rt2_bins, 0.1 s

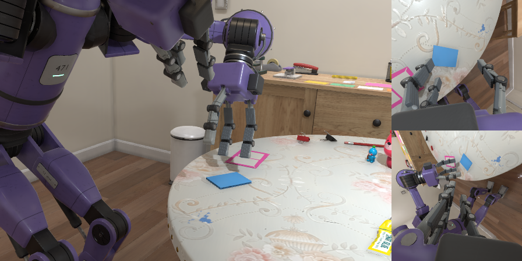R 584 -203 999, -21 73 -65, -26 -69 -68, 18. L 554 2 823, 9 -48 -87, -11 -88 47, 96. Camera 876 -670 1061, -48 83 -27, 86 51 3

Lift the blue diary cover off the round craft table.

0 128 127 129 130 128 129 218 129 128 126 138 128 119 63
